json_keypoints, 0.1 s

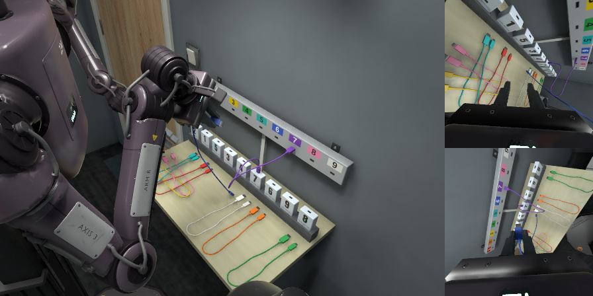R 416 20 381, 48 32 -82, -52 -64 -56, 15. L 325 256 149, 65 -38 -66, 48 -47 74, 36. Base. Camera 283 -579 796, 20 75 -63, 97 -25 0
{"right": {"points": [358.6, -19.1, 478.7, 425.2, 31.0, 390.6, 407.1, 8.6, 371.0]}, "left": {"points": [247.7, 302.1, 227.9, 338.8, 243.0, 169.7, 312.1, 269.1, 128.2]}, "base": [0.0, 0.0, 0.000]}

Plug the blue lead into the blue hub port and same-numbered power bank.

{"right": {"points": [361.9, -18.6, 498.7, 425.3, 27.1, 407.1, 414.8, 14.2, 395.6]}, "left": {"points": [247.5, 302.1, 227.8, 338.5, 242.9, 169.6, 311.9, 269.1, 128.1]}}
